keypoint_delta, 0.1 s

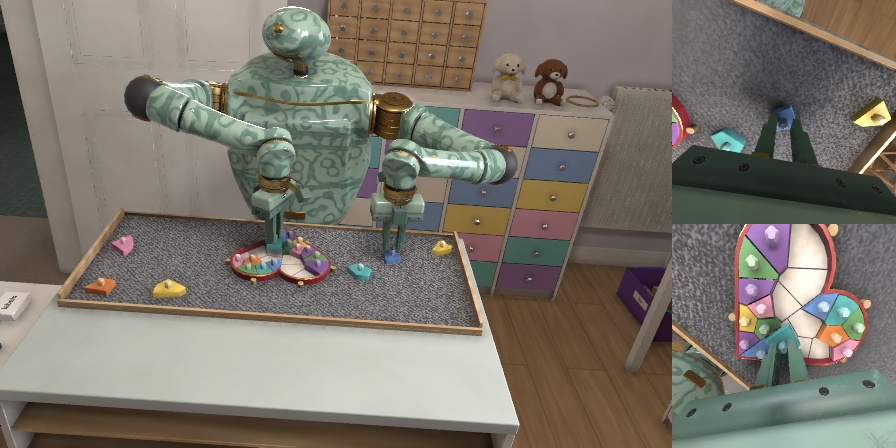R -97 677 1090, 0 100 0, -44 0 -90, 13. L 172 688 1094, 0 100 0, 100 0 7, 20. Base. Camera 734, 3 51 86, 100 -6 0

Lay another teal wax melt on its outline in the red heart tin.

R500513501499499496503499504 L501510496501499499501499499
